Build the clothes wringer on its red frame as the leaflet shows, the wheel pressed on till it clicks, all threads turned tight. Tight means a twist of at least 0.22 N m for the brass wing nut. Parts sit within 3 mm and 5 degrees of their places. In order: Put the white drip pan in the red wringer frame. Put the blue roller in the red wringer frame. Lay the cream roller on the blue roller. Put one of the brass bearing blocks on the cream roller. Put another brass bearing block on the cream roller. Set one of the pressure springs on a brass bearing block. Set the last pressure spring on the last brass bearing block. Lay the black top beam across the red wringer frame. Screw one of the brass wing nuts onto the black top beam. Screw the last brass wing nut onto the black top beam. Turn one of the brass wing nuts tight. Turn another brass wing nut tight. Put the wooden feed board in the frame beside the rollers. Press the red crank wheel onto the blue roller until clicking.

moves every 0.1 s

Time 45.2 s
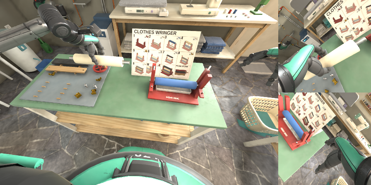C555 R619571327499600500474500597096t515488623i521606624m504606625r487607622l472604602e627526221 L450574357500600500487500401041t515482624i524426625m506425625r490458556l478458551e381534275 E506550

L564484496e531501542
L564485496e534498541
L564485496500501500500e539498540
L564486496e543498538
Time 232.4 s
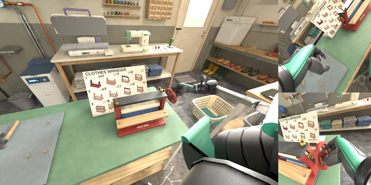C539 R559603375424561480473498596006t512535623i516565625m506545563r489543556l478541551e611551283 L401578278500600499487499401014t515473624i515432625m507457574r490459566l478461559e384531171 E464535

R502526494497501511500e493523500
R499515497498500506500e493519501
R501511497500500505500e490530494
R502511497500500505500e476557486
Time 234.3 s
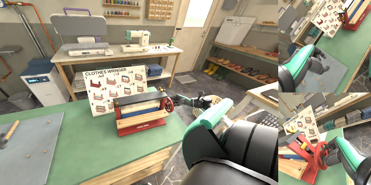C539 R557619372413545478475498597006t515534623i516565625m506545563r489543556l478541551e598579279 L401578277500600499487499401014t515473624i515432625m507457574r490459566l478461559e385531171 E464535

R492500495
hold
hold
hold
hold
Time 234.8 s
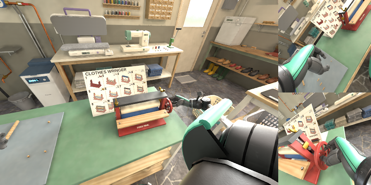C539 R555619371413544477475500597006t515534623i516565625m506545563r489543556l478541551e598579278 L401578277500600499487499401014t515473624i515432625m507457574r490459566l478461559e385531171 E464535

R497499498500501499500
R494499497501502499500
R492499496
R493499497
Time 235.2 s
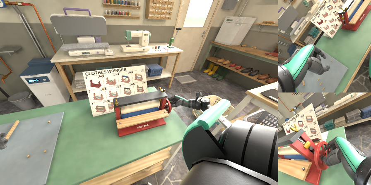C539 R553619370413545479476499597006t515534623i516565625m506545563r489543556l478541551e599580276 L401578278500600499487499401014t515473624i515432625m507457574r490459566l478461559e385531171 E464535

R495499498
Rt509540478i511452470
hold
hold
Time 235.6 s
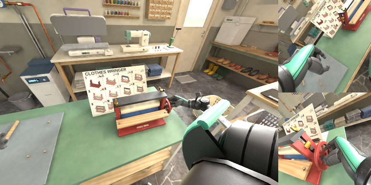C539 R553619370413545479476499597006t515534623i515565624m506545563r489543556l478541551e599580275 L401578277500600499487499401014t515473624i515432625m507457574r490459566l478461559e384531171 E464535

R502500500
R507500502
R510499503
R511498504
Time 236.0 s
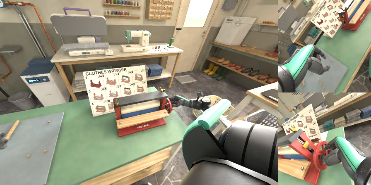C539 R556619370413545479476499597006t518534623i515565624m506545563r489543556l478541551e599580276 L401578277500600499487499401014t515473624i515432625m507457574r490459566l478461559e385531171 E464535

R508499502
hold
R500499500
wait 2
Rt504539478
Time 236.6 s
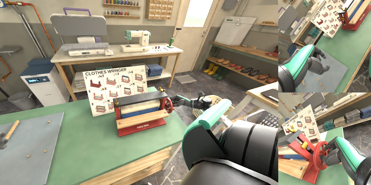C539 R557620371413545479476499597006t518534623i515565624m506545563r489543556l478541551e599579277 L401578277500600499487499401014t515473624i515432625m507457574r490459566l478461559e385531171 E464535

R500499500500499500500
R500499499500497499500
R500498499500494498500
R498498499
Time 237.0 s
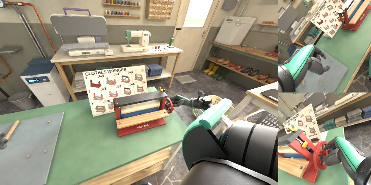C539 R557620371414546476472499596006t518534623i515565624m506545563r489543556l478541551e599578279 L401578277500600499487499401014t515473624i515432625m507457574r490459566l478461559e385531171 E464535

R495498498
R493500496
R492499496
R492499497
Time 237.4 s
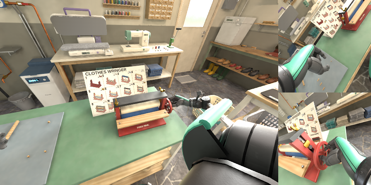C539 R555620370415546474471500596006t518534623i515565624m506545563r489543556l478541551e599579279 L401578277500600499487499401014t515473624i515432625m507457574r490459566l478461559e385531171 E464535

R493499498
R496499499
Rt503539478i511452469
hold
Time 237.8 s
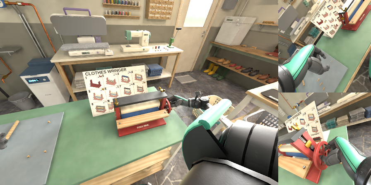C539 R553619369415546474471500596006t517534623i515565624m506545563r489543556l478541551e599579278 L401578277500600499487499401014t515473624i515432625m507457574r490459566l478461559e385531171 E464535

hold
hold
R497499499500500501500
R495499498
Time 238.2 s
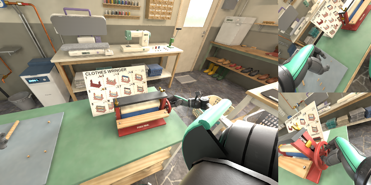C539 R552619369415546474471499596005t515535623i515566624m506545563r489543556l478541551e599579278 L401578277500600499487499401014t515473624i515432625m507457574r490459566l478461559e385531171 E464535

R494499498500500502500
R494499498
R494499498
R494499498
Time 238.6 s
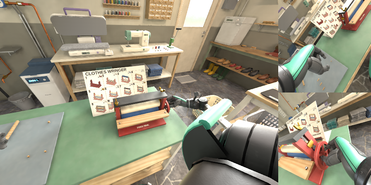C539 R550619368414544474471499596005t514535623i515566624m506545563r489543556l478541551e598580277 L401578277500600499487499401014t515473624i515432625m507457574r490459566l478461559e385531171 E464535

R494499498
R492499497
R491499497t507538479
R489499496e497505497
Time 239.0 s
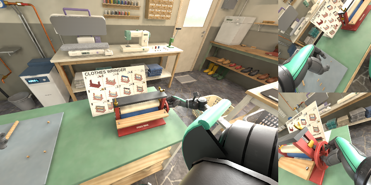C539 R548619368414544475472499596005t514535623i515566624m506545563r489543556l478541551e598580276 L401578277500600499487499401014t515473624i515432625m507457574r490459566l478461559e384531171 E464535

R487499495
R486499495t508542475i510454474
R486499495
hold
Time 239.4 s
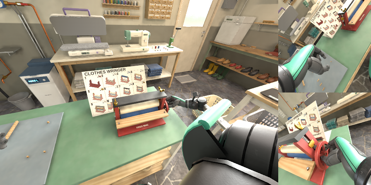C539 R547619368414544476472499596005t513535623i515566624m506545563r489543556l478541551e597581275 L401578277499600499487499401014t515473624i515432625m507457574r490459566l478461559e384531171 E464535

hold
R492500498
R497500499
R500500501
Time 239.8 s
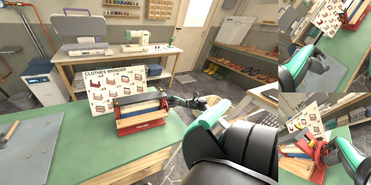C539 R548619368414544475472499596005t514536623i515567624m506545563r489543556l478541551e597581276 L401578277500600499487499401014t515473624i515432625m507457574r490459566l478461559e384531171 E464535

R503499502
R503499502
hold
hold
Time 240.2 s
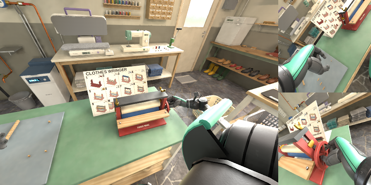C539 R550619368414544474471499596005t515536623i515567624m506545563r489543556l478541551e598581277 L401578277500600499487499401014t515473624i515432625m507457574r490459566l478461559e385531171 E464535

hold
hold
R501499501t503523490i505473490
R501500501t500499500i500499500
R501499501i499501500
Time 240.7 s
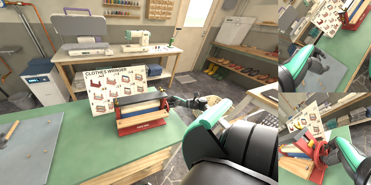C539 R550620368414544474471499596007t515534623i517567625m506545563r489543556l478541551e598581277 L401578277500600499487499401014t515473624i515432625m507457574r490459566l478461559e385531171 E464535

Rt499500500i498502500
Rt500500499i499502500
Rt501499499i500503500
Rt501489500i500508500m500499504r500500503l500500502
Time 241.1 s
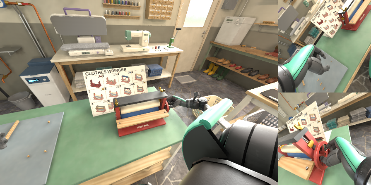C539 R550619368414544474471499596011t515531623i515570625m506545563r489543556l478541551e598581277 L401578278500600499487499401014t515473624i515432625m507457574r490459566l478461559e385531171 E464535

R502499500t501486500m500500506r500499503l500499503
R510495503t500489501i500504500m500500506r500498507l501498506
R520490506t499496501i500499500m500500506r500499504
R527486509i500497501m500499505l500500503
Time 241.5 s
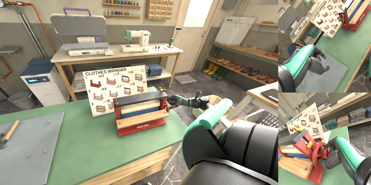C539 R554617369414544474471499596026t515519624i515576625m506544570r490541562l479539556e598580278 L401578278500600499487499401014t515473624i515432625m507457574r490459566l478461559e385531171 E464535

R529484509t500502500m500499504r500500502l500500502
R527480508i500498500m500500502
R525475508r500500502
R525472508m500500501r500500502l501500501
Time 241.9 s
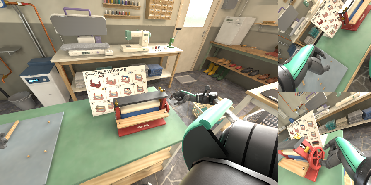C539 R564610373414544475471499596023t515521624i515573625m506544574r490541564l478539558e600575282 L401578277500600499487499401014t515473624i515432625m507457574r490459566l478461559e385531171 E464535

R525472508l501500501
R521477506
R514484504r500499501
R507491502
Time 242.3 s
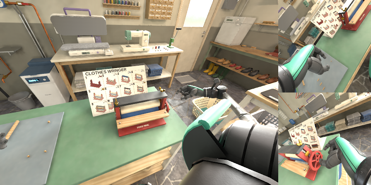C539 R573600375414544474471499596022t515521624i515573625m506543574r490541565l479539559e602570285 L401578277500600499487499401014t515473624i515432625m507457574r490459566l478461559e385531171 E464535

hold
hold
hold
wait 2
R500501500
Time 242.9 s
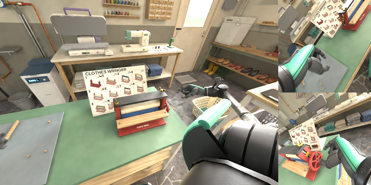C539 R573599376414544474471499596022t515521624i515573625m506543574r490540566l479539559e602570285 L401578277500600499487499401014t515473624i515432625m507457574r490459566l478461559e385531171 E464535

hold
hold
hold
hold
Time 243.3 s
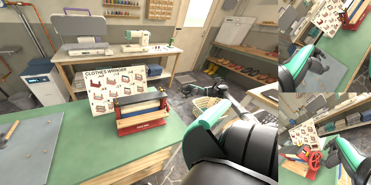C539 R573600376414544474471499596022t515521624i515573625m506543574r490540566l479539559e602570285 L401578277500600499487499401014t515473624i515432625m507457574r490459566l478461559e385531171 E464535

hold
hold
hold
hold
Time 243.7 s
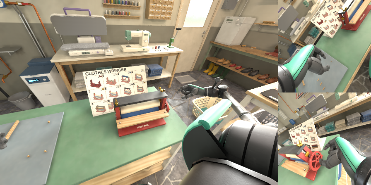C539 R573600376414544474471499596022t515521624i515573625m506543574r490540566l479539559e602570285 L401578277500600499487499401014t515473624i515432625m507457574r490459566l478461559e385531171 E464535

done
